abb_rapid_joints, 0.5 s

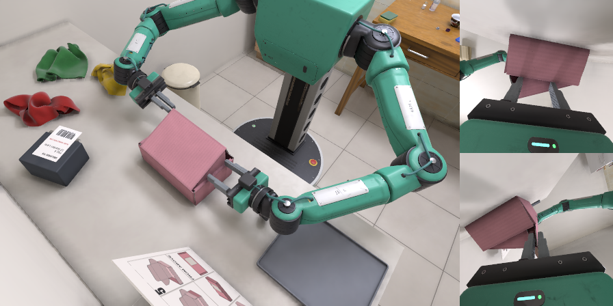R joints 49 53 -53 98 -36 54 -60, 585 -153 96, 2 99 -13, -95 6 30, 7. L joints 71 44 -79 80 -21 58 -90, 659 116 88, -6 -99 -16, 100 -6 0, 56. Torso joints 529. Base. Camera 1008 376 737, -51 -34 -79, -63 78 6
T_ROB_R: MoveAbsJ [49.4,53.3,-52.7,98.1,-35.6,54.5,-59.9], vmax, fine, tool0;
T_ROB_R: g_MoveTo 7.4;
T_ROB_L: MoveAbsJ [71.0,44.4,-78.7,80.0,-20.7,58.2,-89.9], vmax, fine, tool0;
T_ROB_L: g_MoveTo 56.5;
Set_torso [529.4];
Set_base [0.0,0.0,0.0];

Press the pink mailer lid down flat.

T_ROB_R: MoveAbsJ [60.3,58.7,-55.9,101.8,-53.9,54.5,-58.8], vmax, fine, tool0;
T_ROB_R: g_MoveTo 40.4;
T_ROB_L: MoveAbsJ [82.9,45.3,-84.4,84.2,-30.2,56.8,-75.9], vmax, fine, tool0;
T_ROB_L: g_MoveTo 0.0;
Set_base [0.0,-0.1,0.0];
